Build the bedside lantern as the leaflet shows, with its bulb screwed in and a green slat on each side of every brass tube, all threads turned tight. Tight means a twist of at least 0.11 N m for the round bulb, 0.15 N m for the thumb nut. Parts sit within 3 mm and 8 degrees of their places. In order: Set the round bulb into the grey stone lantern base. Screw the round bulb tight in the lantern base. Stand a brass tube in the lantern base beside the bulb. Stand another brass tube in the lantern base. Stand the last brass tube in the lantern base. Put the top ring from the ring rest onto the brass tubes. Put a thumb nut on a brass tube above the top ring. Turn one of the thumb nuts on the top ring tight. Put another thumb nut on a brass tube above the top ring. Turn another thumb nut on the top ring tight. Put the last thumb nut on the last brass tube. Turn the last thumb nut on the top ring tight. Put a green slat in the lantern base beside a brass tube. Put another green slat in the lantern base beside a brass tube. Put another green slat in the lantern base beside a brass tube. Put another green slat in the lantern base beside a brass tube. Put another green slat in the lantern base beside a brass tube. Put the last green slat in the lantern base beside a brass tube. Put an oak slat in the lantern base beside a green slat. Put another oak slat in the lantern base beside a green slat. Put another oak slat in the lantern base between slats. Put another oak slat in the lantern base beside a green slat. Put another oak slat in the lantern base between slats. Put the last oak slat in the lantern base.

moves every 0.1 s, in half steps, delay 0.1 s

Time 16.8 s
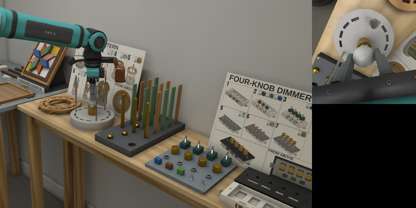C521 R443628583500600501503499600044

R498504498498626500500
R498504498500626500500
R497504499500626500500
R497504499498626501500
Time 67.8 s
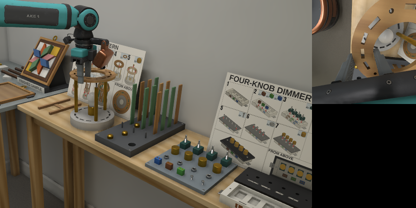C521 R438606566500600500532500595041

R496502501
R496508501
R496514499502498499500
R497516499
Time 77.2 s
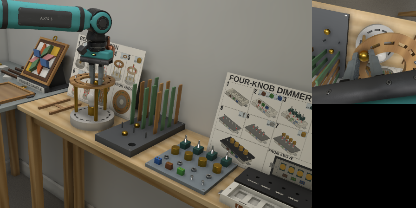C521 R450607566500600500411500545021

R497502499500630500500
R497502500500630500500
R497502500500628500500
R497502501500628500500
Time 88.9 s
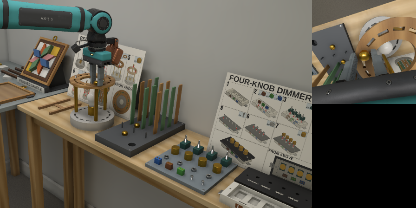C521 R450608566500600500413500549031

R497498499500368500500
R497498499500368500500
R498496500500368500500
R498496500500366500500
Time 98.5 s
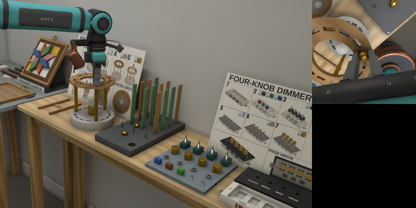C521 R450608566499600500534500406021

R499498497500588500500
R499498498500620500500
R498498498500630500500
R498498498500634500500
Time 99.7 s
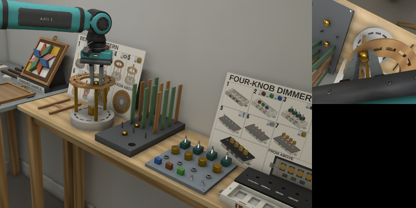C521 R450608566500600500403500524021

R497498497500634500500
R498498497500634500500
R497498497500634500500
R498498499500634500500
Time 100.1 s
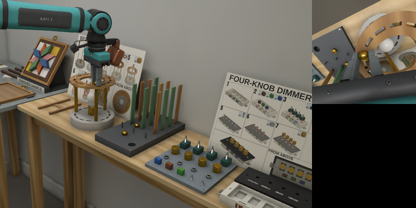C521 R450608566500600500460500592021

R499498497500634500500
R498498498500634500500
R498498498500634500500
R498498498500634500500
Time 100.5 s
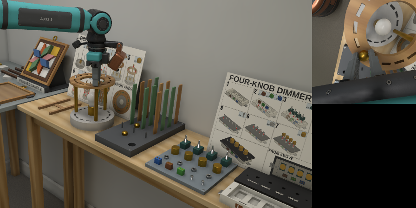C521 R450608566500600500531500595021

R499498498500632500500
R498498497500632500500
R497498497500632500500
R499498497500634500500
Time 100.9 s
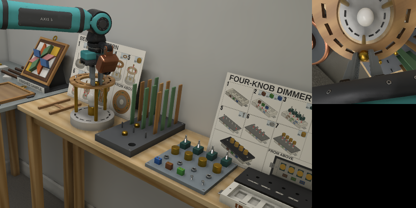C521 R450608566500600500590500543021

R499498497500634500500
R498498498500634500500
R498498498500626500500
R498498499500586500500
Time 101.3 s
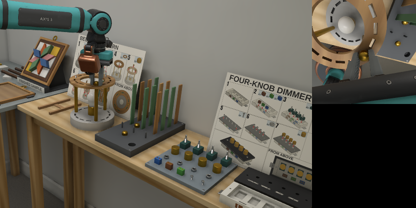C521 R450608566500600500589500455021

R499498498500544500500
hold
hold
hold
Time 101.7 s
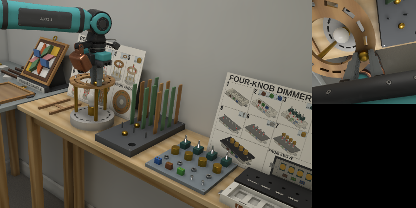C521 R450608566500600500579500438021

R498496497500498500510
hold
hold
R497498500500500500500
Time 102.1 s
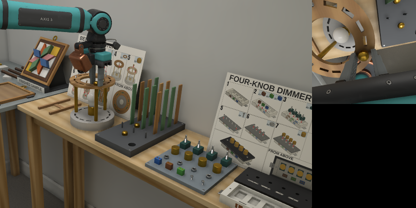C521 R450608566500600500579500439031

R497498500500492500500
R497498500500454500500
R497498500500412500500
R497498499500382500500
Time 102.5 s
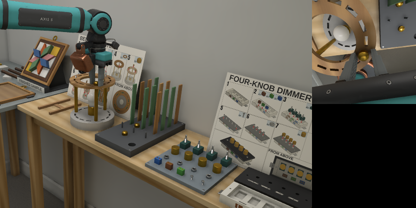C521 R450608566500600500591500459031

R497498499500370500500
R498496499500368500500
R498496500500366500500
R498496500500366498500
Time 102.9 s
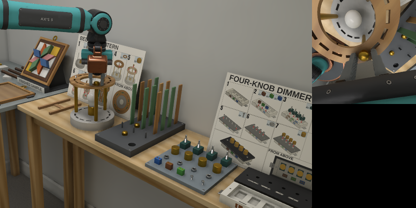C521 R450608566499600500593501537031

R498498499501366498500
R497498498501368498500
R496498499500368500500
R497496499500368500500
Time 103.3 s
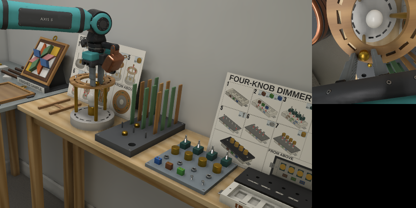C521 R450608566500600500537500593031

R497496499500368500500
R498498498500368500500
R498498500500366500500
R498498500502366500500
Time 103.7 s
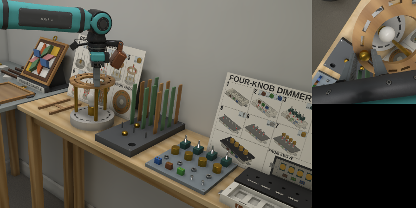C521 R450608566500600500457500590031

R498496499502366501500
R497496498500368500500
R497496500500368500500
R497498499500368500500
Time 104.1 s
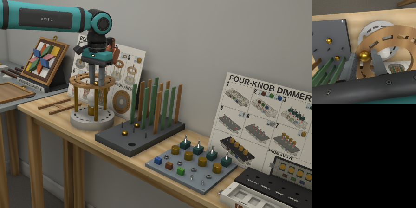C521 R450608566500600500405500531031

R497498499500368500500
R498498498500366500500
R496496500500366500500
R498498499500366500500
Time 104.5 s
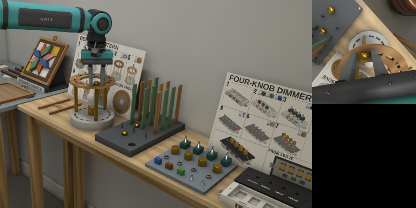C521 R450608566500600500413500451031

R498498499500368500500
R498498499500368500500
R497496500500368500500
R497496499500368500500
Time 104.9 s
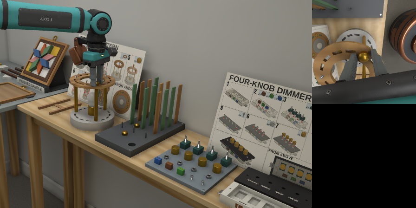C521 R450608566500600500475500403031

R498498499500374500500
R498498500498412500500
hold
R498498501500486500500
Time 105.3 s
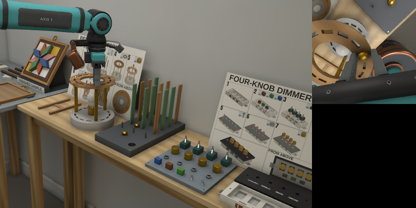C521 R450608566500600500533500406031

R496498499500498500480
hold
hold
hold
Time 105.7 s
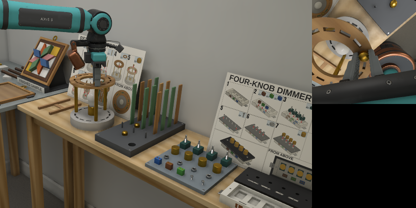C521 R450608566500600500534500406021

R497496497500508500500
R497496497500546500500
R497496497500588500500
R497496497500620500500
R498496498500632500500
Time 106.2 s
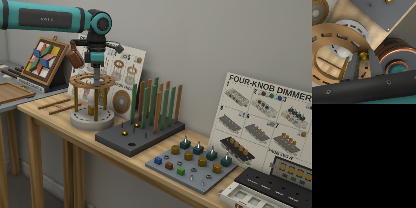C521 R450608566500600500502500400021

R498496498500634500500
R498496499500634500500
R497496499500634500500
R499496498500634500500
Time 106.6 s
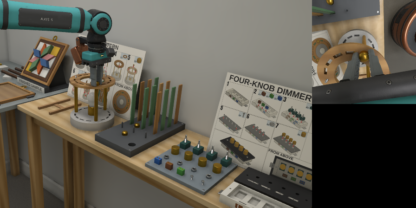C521 R450608566500600500429500430021

R498496499500634500500
R498496499500634500500
R498496499500632500500
R498496498500632500500
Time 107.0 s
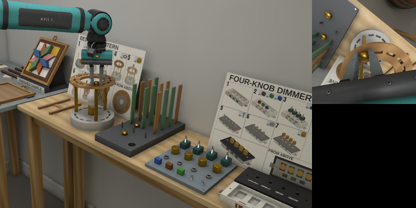C521 R450608566500600500400500505021

R498496498500632500500
R499496498500634500500
R499496498500634500500
R499496499500634500500
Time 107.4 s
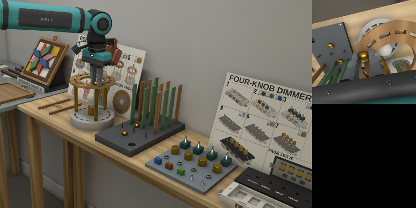C521 R450608566499600500435500576021

R498496499498632499500
R499496497498632499500
R500496498500632500500
R500496498500634500500
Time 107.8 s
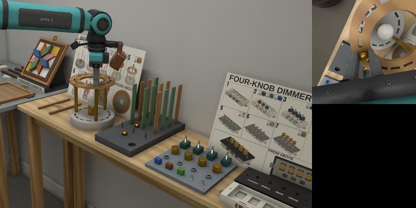C521 R450608566500600500510500599021

R500496498500634498500
R499496498497634499500
R499496498497632500500
R500496497500634500500
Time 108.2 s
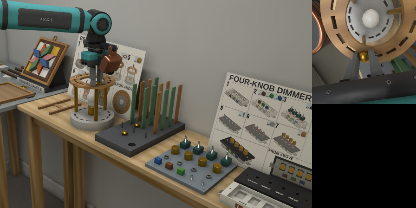C521 R450608566500600500580500561021

R499496497500634500500
R498496499500634500500
R498496500500634500500
R498498500500628500500
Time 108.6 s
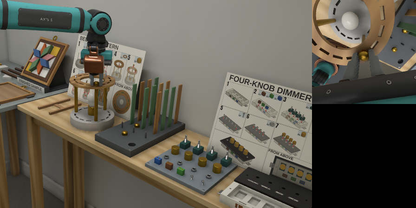C521 R450608566500600500597500474022

R500498500500590500500
hold
R499498498
hold
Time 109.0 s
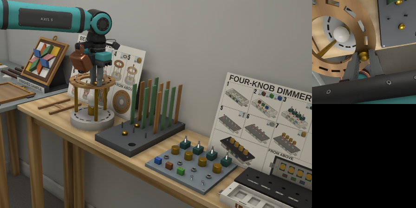C521 R450608566500600500580500439021

hold
R499498498500502500510
R499498498500500500509
hold
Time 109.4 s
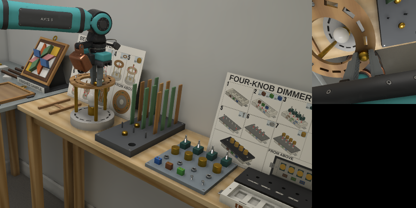C521 R450608566499600500579500439030

hold
R497496500502494499500
R497496500502458499500
R497496500500418500500
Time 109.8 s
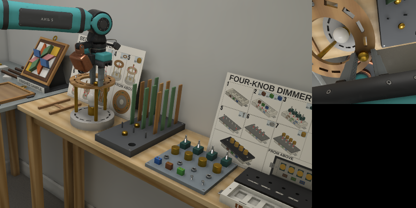C521 R450608566500600500583500445030

R497498499499390498500
R497498499499380498500
R498498499500378500500
R496496498500378500500
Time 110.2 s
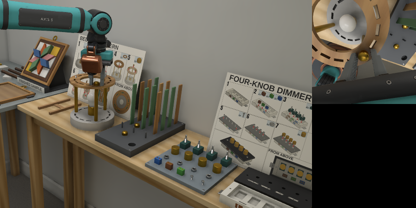C521 R450608566500600500599500511030

R498498500500378500500
R496498499501378498500
R496498498501378498500
R496496499500378500500
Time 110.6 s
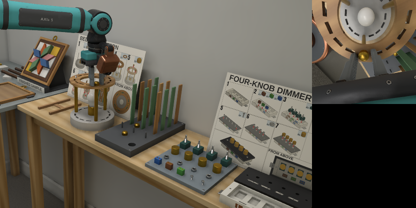C521 R450608566500600500565500576030

R497496500500378500500
R498498501500378500500
R497498499502378499500
R498498498502378500500
